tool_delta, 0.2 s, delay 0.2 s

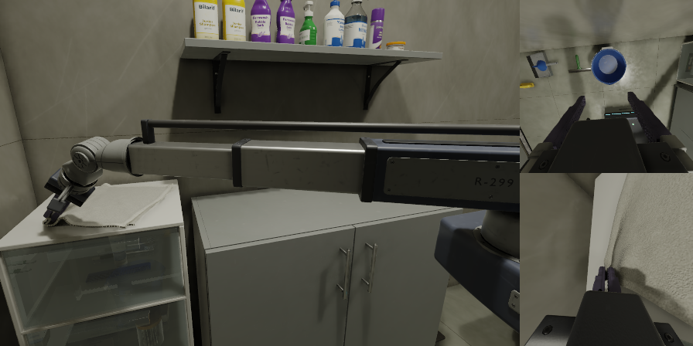R -499 272 612, -69 67 27, 72 66 20, 4. L -184 350 -183, 0 100 0, -31 0 95, 80. Camera 1182, 0 27 96, 100 0 0

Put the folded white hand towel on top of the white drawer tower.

R485516478499500489497 L500500500500500500500
